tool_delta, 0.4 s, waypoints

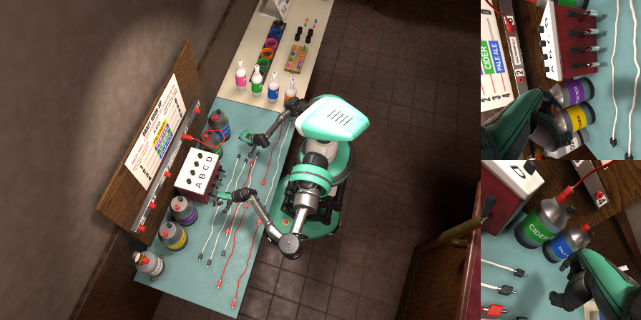R -31 1694 962, 1 97 26, -84 -13 52, 29, tips 15 16 124, 15 77 125, 6 44 74, -10 40 66, -21 39 59. L -177 1613 523, -51 66 -56, 67 -11 -74, 29, tips 15 -16 124, 15 -77 125, 7 -44 74, -10 -40 66, -22 -39 59. Base. Camera 1857, -4 89 45, 100 4 0

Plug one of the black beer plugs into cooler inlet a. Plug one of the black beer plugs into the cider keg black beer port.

R489453550500467483499t500500500i500500500m500500500r500500500l500500500 L530575625481505472499t500500500m500500500r500500500l501499499 B500500500
